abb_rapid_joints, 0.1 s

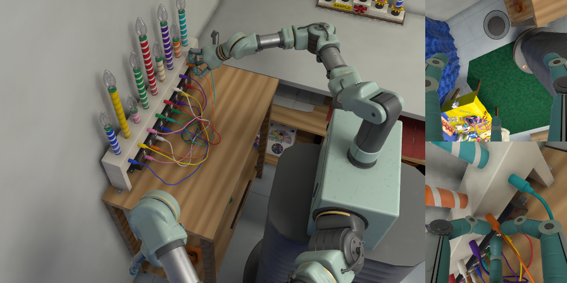R joints 60 72 -66 96 63 -50 -126, 617 -494 138, 76 -6 -64, -64 5 -77, 16, tips 0 -16 132, 13 8 132, -14 8 132. L joints 137 58 -111 107 -107 128 -88, 402 331 362, 0 0 -100, 0 -100 0, 142, tips 0 82 147, 71 -41 147, -71 -41 147. Torso joints 327. Base. Camera 192 618 1303, 18 -55 -82, -96 -27 -3
T_ROB_R: MoveAbsJ [59.9,72.2,-66.0,95.9,63.5,-50.4,-125.5], vmax, fine, tool0;
T_ROB_R: g_MoveTo 15.8;
T_ROB_R: Set_thumb [0.0,-16.4,132.3];
T_ROB_R: Set_index [13.4,8.0,132.1];
T_ROB_R: Set_middle [-13.6,7.8,132.2];
T_ROB_L: MoveAbsJ [137.5,57.7,-111.5,106.5,-106.7,127.7,-88.4], vmax, fine, tool0;
T_ROB_L: g_MoveTo 142.1;
T_ROB_L: Set_thumb [0.0,82.0,146.6];
T_ROB_L: Set_index [71.1,-41.0,146.5];
T_ROB_L: Set_middle [-71.1,-41.0,146.5];
Set_torso [327.1];
Set_base [0.0,0.0,0.0];

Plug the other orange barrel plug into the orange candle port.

T_ROB_R: MoveAbsJ [60.5,78.0,-65.2,104.7,65.2,-54.0,-121.5], vmax, fine, tool0;
T_ROB_R: g_MoveTo 36.5;
T_ROB_R: Set_thumb [0.0,-29.1,133.3];
T_ROB_R: Set_index [25.8,14.9,133.6];
T_ROB_R: Set_middle [-25.9,15.2,133.7];
T_ROB_L: MoveAbsJ [137.6,57.8,-111.4,106.7,-106.7,127.7,-88.3], vmax, fine, tool0;
Set_base [-0.1,0.0,0.0];
